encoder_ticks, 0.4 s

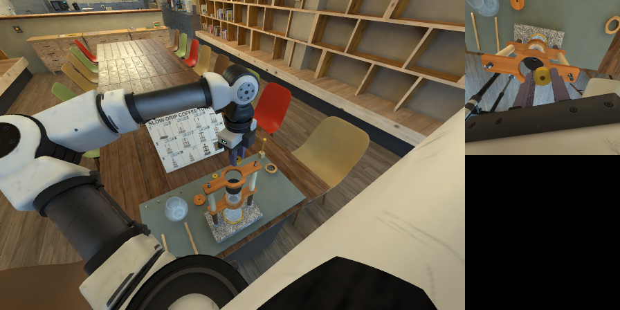R joints -28 110 71 124 63 93 -121, 516 -232 1100, 0 0 -100, 34 -94 0, 27. Torso joints 672. Base. Head -32 46. Camera 238 -42 1465, 59 -37 -72, -53 -85 0
1731,3305,2860,3461,2760,3106,676,27,672,0,0,2048,1685,2573

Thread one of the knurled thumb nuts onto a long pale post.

1870,3310,2885,3422,2776,3102,524,0,672,0,0,2048,1685,2573
